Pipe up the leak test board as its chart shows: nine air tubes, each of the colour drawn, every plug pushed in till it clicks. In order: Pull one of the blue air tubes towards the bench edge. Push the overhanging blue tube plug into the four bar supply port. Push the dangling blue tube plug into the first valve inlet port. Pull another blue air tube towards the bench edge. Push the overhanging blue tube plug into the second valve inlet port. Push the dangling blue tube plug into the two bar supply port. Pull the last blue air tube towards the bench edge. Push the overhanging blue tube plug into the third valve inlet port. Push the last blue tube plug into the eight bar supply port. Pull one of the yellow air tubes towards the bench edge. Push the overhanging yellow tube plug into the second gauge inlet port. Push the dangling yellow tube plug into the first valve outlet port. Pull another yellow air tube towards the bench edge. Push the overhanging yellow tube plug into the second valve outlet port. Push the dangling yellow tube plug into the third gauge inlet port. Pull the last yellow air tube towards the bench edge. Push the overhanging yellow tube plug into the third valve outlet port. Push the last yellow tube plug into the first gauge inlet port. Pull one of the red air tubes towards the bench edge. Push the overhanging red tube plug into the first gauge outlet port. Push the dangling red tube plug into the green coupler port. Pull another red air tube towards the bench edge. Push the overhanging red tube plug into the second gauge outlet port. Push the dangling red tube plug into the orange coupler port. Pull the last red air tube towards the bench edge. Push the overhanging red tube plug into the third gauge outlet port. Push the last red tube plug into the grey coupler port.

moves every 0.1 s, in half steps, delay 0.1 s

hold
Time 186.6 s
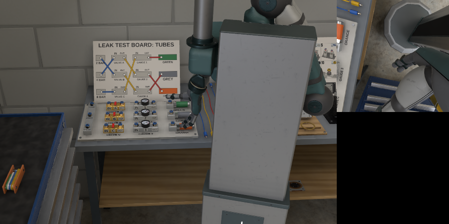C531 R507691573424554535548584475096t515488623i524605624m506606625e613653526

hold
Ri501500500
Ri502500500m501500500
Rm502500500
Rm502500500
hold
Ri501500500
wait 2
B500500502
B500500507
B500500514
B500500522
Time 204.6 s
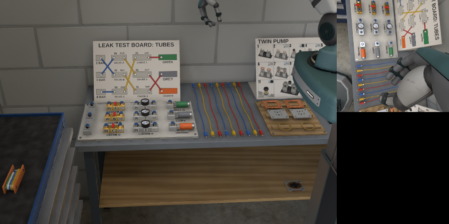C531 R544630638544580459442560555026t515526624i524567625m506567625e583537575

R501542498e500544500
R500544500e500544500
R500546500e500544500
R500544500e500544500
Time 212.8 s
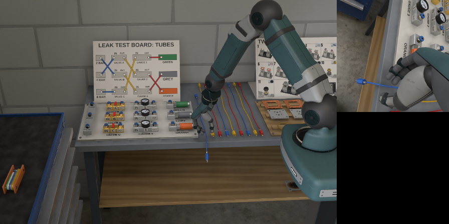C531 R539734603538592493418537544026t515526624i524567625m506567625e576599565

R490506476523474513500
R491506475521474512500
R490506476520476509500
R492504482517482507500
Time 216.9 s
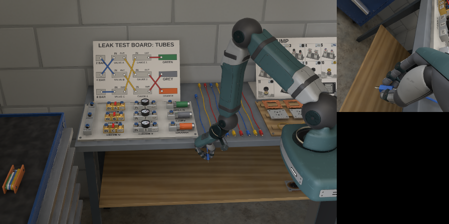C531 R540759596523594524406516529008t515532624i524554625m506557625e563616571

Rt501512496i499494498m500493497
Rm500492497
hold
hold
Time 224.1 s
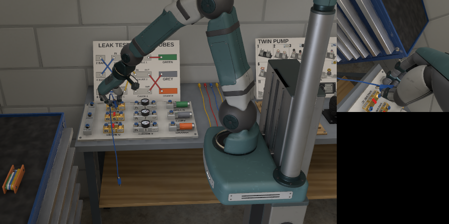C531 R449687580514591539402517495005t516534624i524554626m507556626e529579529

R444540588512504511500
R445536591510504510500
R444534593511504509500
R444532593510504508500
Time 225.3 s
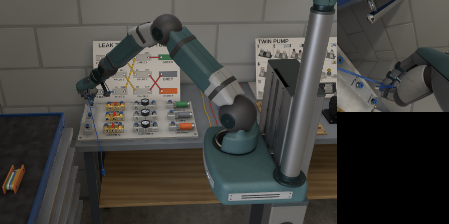C531 R416709633504583555400502504005t516534624i524553625m507556626e498611560

R482546529
R490552515
R495552504
R499546502
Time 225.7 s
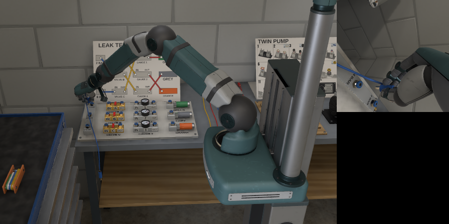C531 R412719640503582557400501505005t516534624i524553625m507556626e494622565

R500528500
hold
hold
hold
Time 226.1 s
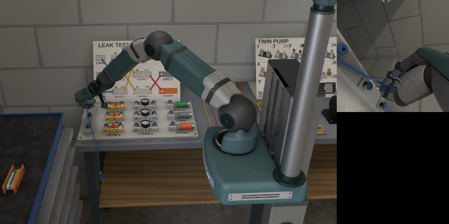C531 R411725640503582558400501505005t516534624i524553625m507556626e492626566

hold
R501510498499504506500
R502518496497508510500
R501520498
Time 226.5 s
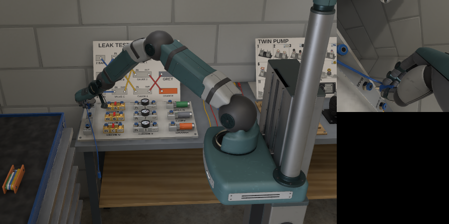C531 R411725640502582557400499505005t516534624i524553625m507556626e492626566

R500514500
R498506504
R498504504
R496504507
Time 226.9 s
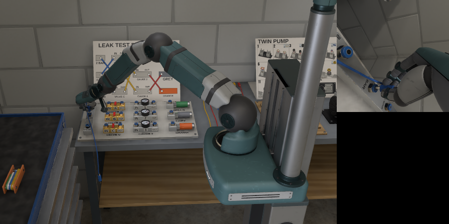C531 R411728640501583556400496508005t516534624i523553625m507556626e492628567

R496504507
R497504505
R500506500
R502508496
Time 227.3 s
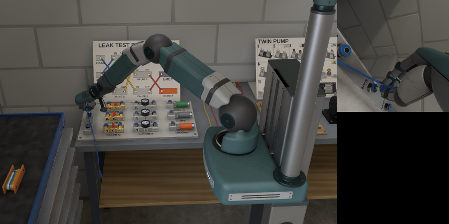C531 R411729641502583556400497508005t515534624i523552625m507557626e491629567

R503510495
hold
hold
hold
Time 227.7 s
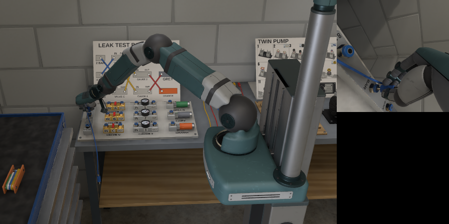C531 R411729640501582557400496508005t515534624i523552625m507557626e491629567

hold
R503508499t503521492i498490496m499488494
Rt504527489i497487495m499485492
R503508499
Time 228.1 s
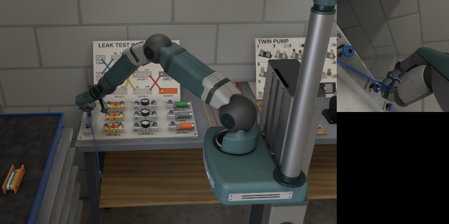C531 R411730640501582557400496508004t515535624i524552625m507556626e491629567

R503508499t504528488
R505510498i497487495m496485493
R504514500
R504518500
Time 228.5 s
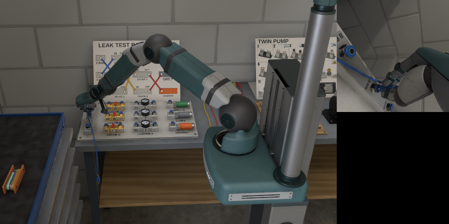C531 R412730640501582557400496508004t515534624i524550625m510556625e491629567

R504520500
R504522500t504528488m497483491
R504524500
R504528500
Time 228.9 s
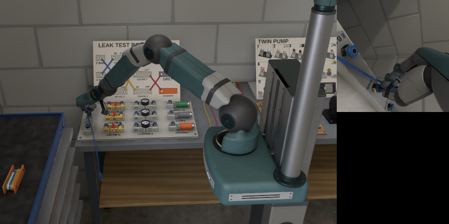C531 R412731639501582557400496508000t514536623i525546624m507557626e491629567

R505530503
hold
R501522503
hold
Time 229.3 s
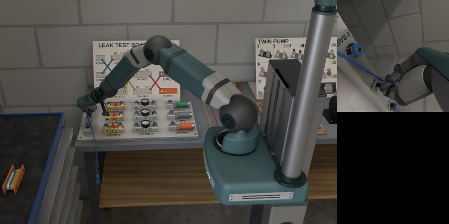C531 R412732639501582557400496508000t513538623i524543623m505558627e491630568

hold
R496504503500500500500
hold
hold
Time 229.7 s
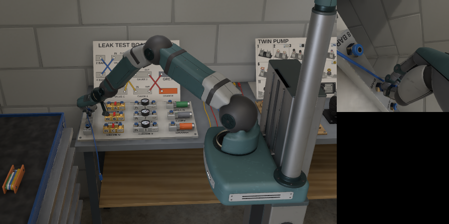C531 R412732639501582557400496508000t513538623i524543623m505558627e491630568

hold
hold
R499502502
hold
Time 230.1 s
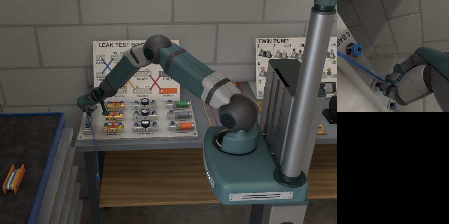C531 R412732639501582557400496508000t513538623i524543623m505558627e491630568

hold
hold
R500500500
hold
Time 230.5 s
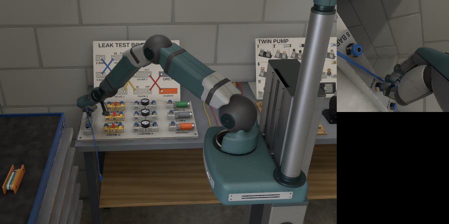C531 R412732639501582557400496508000t514539623i524543623m505558627e491630568

hold
hold
Rt505524490i497496498
Rt503516494i498500499m500487493
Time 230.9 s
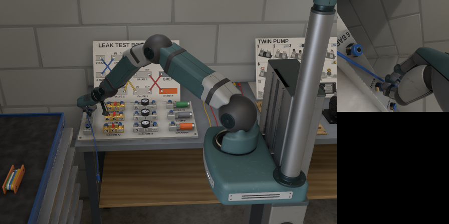C531 R412732639501582557400496508000t514539623i524543623m505559627e491629567

Rt502502499i500511502m501497497
Rt502493501i501516502m502503498
R498500504t502491502i502516503m502503498
Rt502491502i502519503m501502498
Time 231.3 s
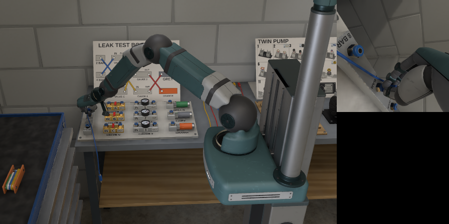C531 R413732639501582557400496508002t514538623i523548623m505562627e491629567

Rt501496501i500511502m501501499
Rt500499500i500504500
Ri499500500
hold
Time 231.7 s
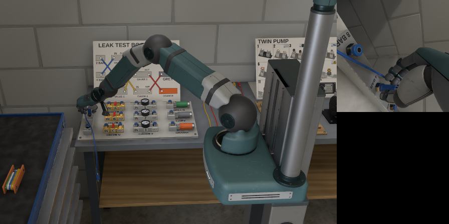C531 R412732639501582557400496508019t515530625i524565626m507563625e491629568

Ri500499500
Ri500499500
Ri500499500
Rt500496500i500504500m499504501
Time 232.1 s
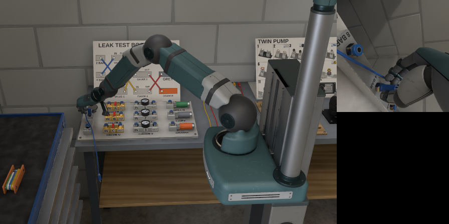C531 R412732639501582557400496508018t515531625i524564625m507563625e491629568

R500496496498500499500
R500488488
R501472482500498500500m500502500
R504458480
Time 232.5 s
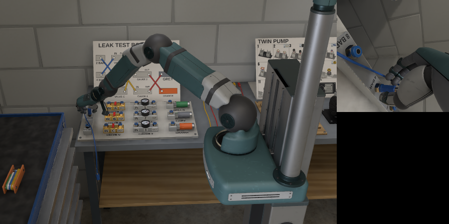C531 R412731638501583556400496508025t515527625i524567625m506567626e491628567

R512448479502498501500
R522444478
R536434472
R547430460498500499500
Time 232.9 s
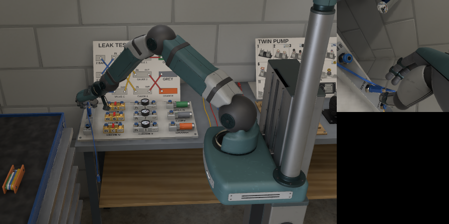C531 R415721634500582557400495506026t515527624i524568625m506568625e494618563

R550442439499498497500
R544464417497494496500
R533488404497490496500
R525502397497488496500
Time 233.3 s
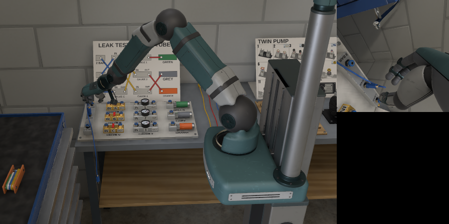C531 R424710622499582557400496504026t515527624i524568625m506568625e502603555

R522512393497486496500
R520516394498484495500
R519526396498484495500
R517540402497484496500
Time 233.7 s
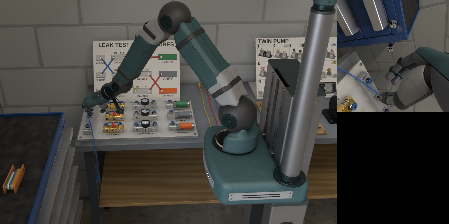C531 R428711601495583556400498495026t515527624i524568625m506568625e504596547

R514560416497486496500
R510578432499488497500
R506596453498492499500
R504604472
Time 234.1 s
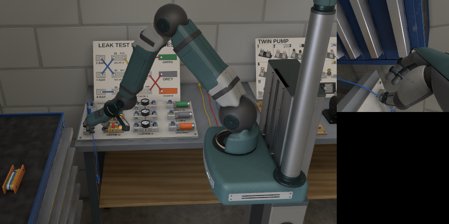C531 R432725583492583555401501484026t515527624i524568625m506568625e497601544

R501608487
R499608493
R499608497
R499600497
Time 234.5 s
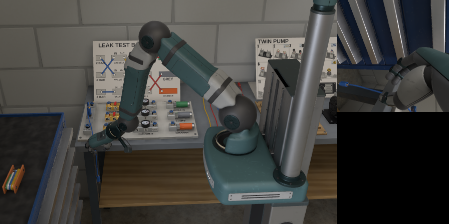C531 R432744580491584554401501483026t515527624i524568625m506568625e488614548

R501580498
R499556497
R498528499
hold
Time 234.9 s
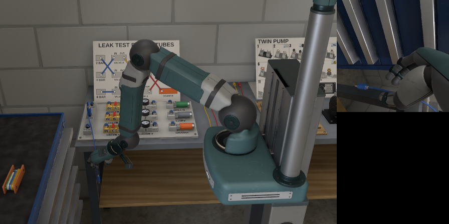C531 R432761580491583554401500483026t515527624i524568625m506568625e481628551

hold
hold
hold
R495514502
R488530505
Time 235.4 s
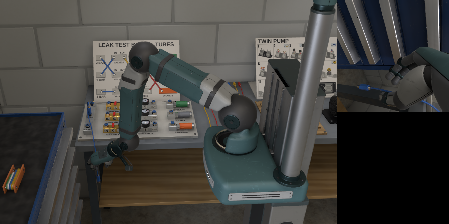C531 R431763580491583554401500483026t515527624i524568625m506568625e480630552

R479552509
R472566514
R476568519
R483560523500502500500
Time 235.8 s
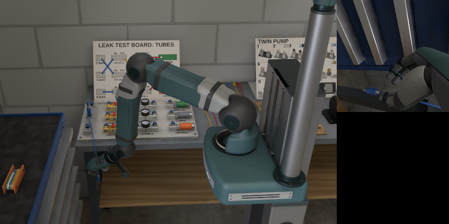C531 R427774582491584554401501483026t515527624i524568625m506568625e478639553

R492546523500502500500
R496536520500504500500
R497528519
R498524517
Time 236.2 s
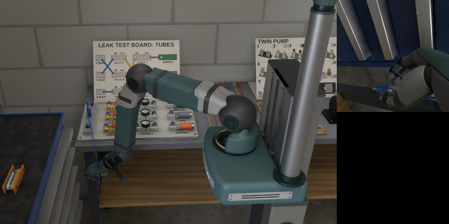C531 R426783587493584554401501486026t515527624i524568625m506568625e477650555

R499514511
hold
R500500500
hold
R500500500500500500500
R498500499
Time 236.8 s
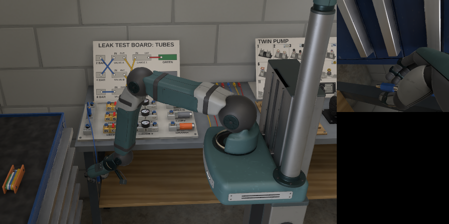C531 R425785589493583555401501486026t515527624i524568625m506568625e477654557

R498500499500498496500
R498500499501496494500
R498500499501496494500
R500500500
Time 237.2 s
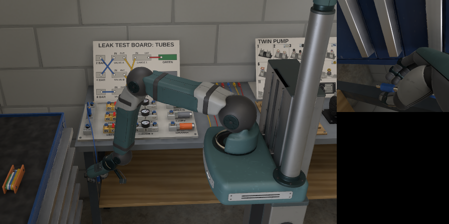C531 R425785589494583555401504484026t515527624i524568625m506568625e477654556

hold
hold
Rt500506500i500495500m500495500
hold
Ri500495500m500495500
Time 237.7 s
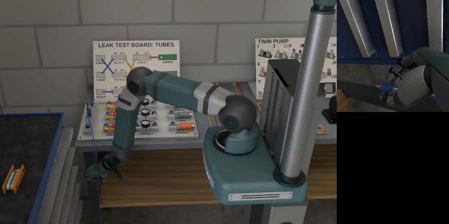C531 R425785589495583555401505484019t515531625i524564625m506564625e477653556

Rt500505500i500495500m500495500
Rt500504500i500495500m500495500
Rt500505500i500495500m500495500
Rt500500499i500495500m500499500
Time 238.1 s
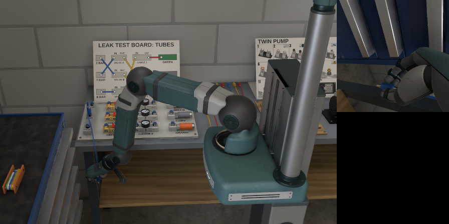C531 R425785589495583555401505484011t515534625i524559626m506560626e477653556

hold
Rt500507498i500498499m500496498
Rt501513497i499497498m500494497
hold
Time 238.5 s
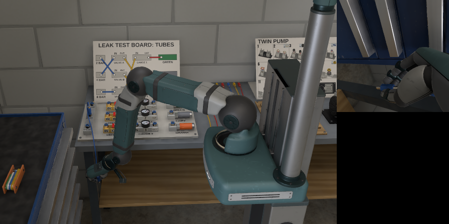C531 R425785589495583555401505484008t515535624i524557625m507559625e477653556

Rt501510497
Ri499496499
Rm499494498
hold
